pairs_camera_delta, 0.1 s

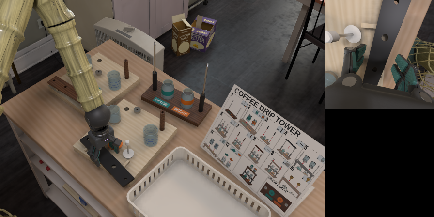R -224 176 1369, -2 67 75, -74 49 -46, 78. Base. Camera 2089, 2 -67 -75

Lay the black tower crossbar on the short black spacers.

position x=+0 y=+6 z=+8 | base forward=+0 left=+0 turn_left=+0.0
